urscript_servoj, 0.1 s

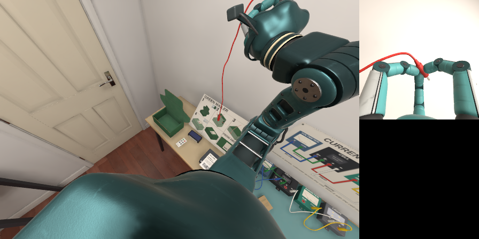R joints 15 68 138 67 -106 74, 523 52 832, 90 25 35, 2 -84 55, 7, tips 0 -9 133, 15 9 134, -8 5 134. Torso joints 802. Base. Head 31 54. Camera 91 36 887, 50 31 -81, 52 -85 0
servoj([0.2624, 1.1826, 2.4158, 1.1640, -1.8559, 1.2836])
rq_move(242)
set_thumb([0.000, -0.009, 0.133])
set_index([0.015, 0.009, 0.134])
set_middle([-0.008, 0.005, 0.134])
set_torso([0.802])
set_base([0.000, 0.000, 0.0000])
set_head([0.5490, 0.9490])

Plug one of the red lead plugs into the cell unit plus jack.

servoj([0.2515, 1.1768, 2.4105, 1.1516, -1.8585, 1.2723])
rq_move(255)
set_thumb([0.000, 0.000, 0.126])
set_index([-0.005, -0.003, 0.120])
set_middle([0.006, -0.003, 0.119])
set_base([-0.053, 0.002, -0.0996])
